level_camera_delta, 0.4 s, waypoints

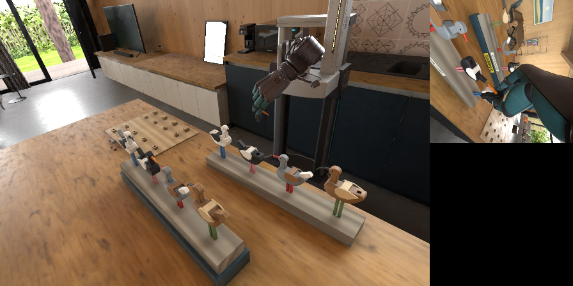R 115 360 745, -42 81 41, -69 1 -73, 14, tips 15 33 122, 23 62 123, 6 62 124, -8 30 66, -17 31 59. Base. Camera 1541, -6 54 84, 99 11 0

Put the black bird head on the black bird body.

R536496461491502497486t500507498i499496499m499497499r500500499l501500501 B500500500
